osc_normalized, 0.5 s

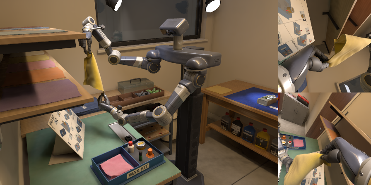R 562 -259 1387, 13 21 -97, 51 82 25, 0, tips 15 39 126, 25 50 126, 2 49 126, -10 43 56, -22 42 51. L 503 -240 1079, -24 -79 57, -96 29 -1, 0, tips 15 -38 125, 24 -49 125, 6 -50 125, -9 -40 59, -20 -39 54. Base. Camera 955 988 1576, -49 -80 -35, -85 53 -3

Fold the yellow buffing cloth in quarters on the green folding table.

[-0.011, -0.018, -0.015, 0.001, 0.002, -0.029, 1.00, 0.000, 0.000, 0.000, 0.000, 0.000, 0.000, 0.000, 0.000, 0.000, 0.000, 0.000, 0.000, 0.000, 0.000, 0.000, -0.003, 0.078, 0.000, 0.092, -0.047, 0.027, 1.00, 0.000, 0.000, 0.000, 0.000, 0.000, 0.000, 0.000, 0.000, 0.000, -0.003, -0.009, -0.009, -0.002, -0.007, -0.011, 0.000, 0.000, 0.000]
